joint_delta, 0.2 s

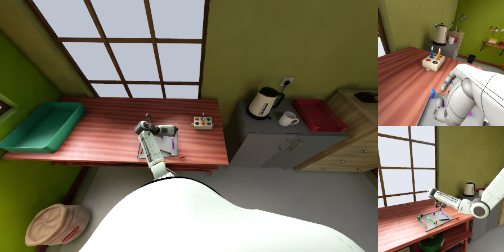R joints -11 22 81 -46 -98 117, 676 -57 872, 40 -15 -90, -28 -96 3, 10, tips 22 36 129, 24 77 131, 8 53 89, -14 49 80. Torso joints 676. Camera 102 -23 1650, 59 -19 -79, -30 -95 0

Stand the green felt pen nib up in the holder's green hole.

R465553428533430478501t500500500i500500500m500500500r500500499
